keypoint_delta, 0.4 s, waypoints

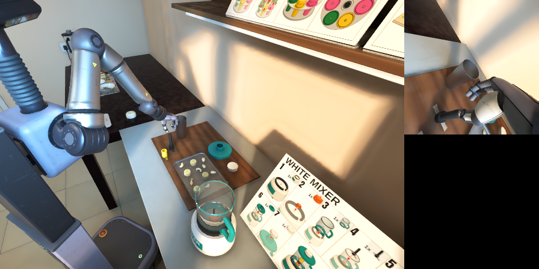R -158 596 794, 0 100 0, 73 0 68, 27, tips 13 19 104, 20 59 106, 6 59 105, -8 34 56. Base. Camera 726, 0 62 78, 100 1 0

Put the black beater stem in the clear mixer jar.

R501502499499500501499500500t500500500i500500500m500500500r500500500 B500500500
